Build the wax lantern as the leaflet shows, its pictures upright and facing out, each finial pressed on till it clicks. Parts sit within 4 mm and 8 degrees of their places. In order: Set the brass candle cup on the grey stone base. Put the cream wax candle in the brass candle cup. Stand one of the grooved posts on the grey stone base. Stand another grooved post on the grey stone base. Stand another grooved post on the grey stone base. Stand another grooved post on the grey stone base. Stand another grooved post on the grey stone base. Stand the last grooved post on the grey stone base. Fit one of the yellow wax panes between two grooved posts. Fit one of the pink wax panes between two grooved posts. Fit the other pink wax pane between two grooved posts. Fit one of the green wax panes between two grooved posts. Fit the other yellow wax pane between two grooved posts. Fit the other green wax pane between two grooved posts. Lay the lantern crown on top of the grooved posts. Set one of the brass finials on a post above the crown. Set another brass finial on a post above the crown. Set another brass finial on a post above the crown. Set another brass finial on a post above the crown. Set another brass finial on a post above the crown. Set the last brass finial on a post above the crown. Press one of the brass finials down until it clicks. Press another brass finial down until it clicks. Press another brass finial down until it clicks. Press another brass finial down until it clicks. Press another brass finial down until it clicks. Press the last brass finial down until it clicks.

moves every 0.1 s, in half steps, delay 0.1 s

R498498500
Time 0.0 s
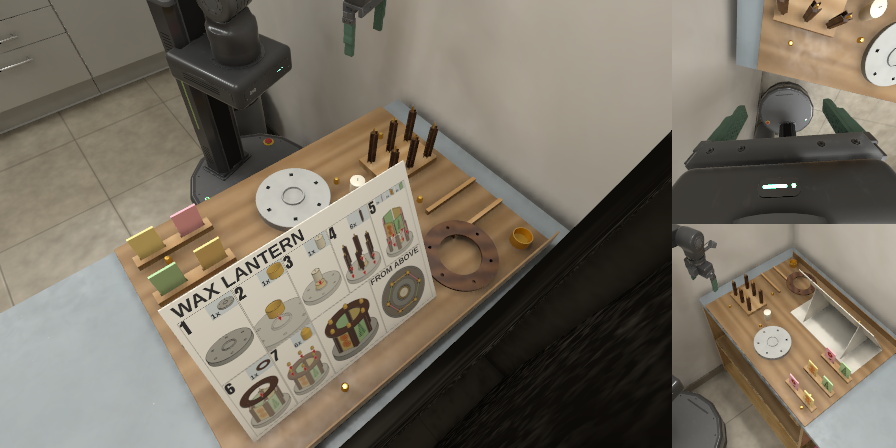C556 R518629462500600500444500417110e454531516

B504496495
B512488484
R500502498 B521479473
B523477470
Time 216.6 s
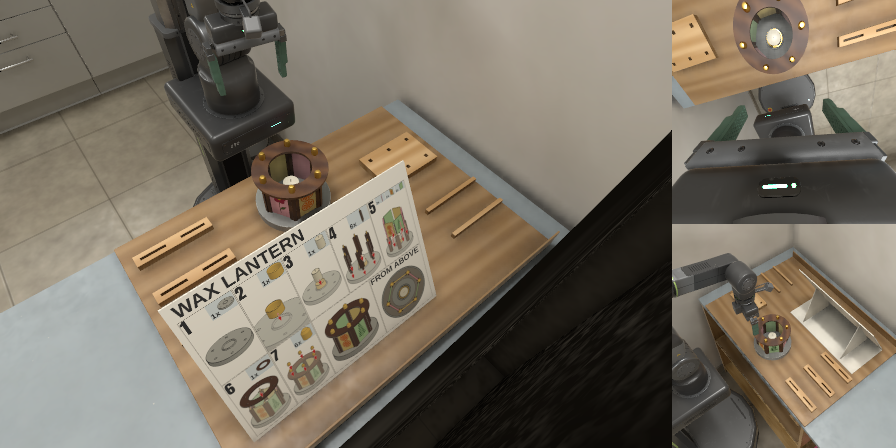C556 R463620412500600500411500455110e423529489

done
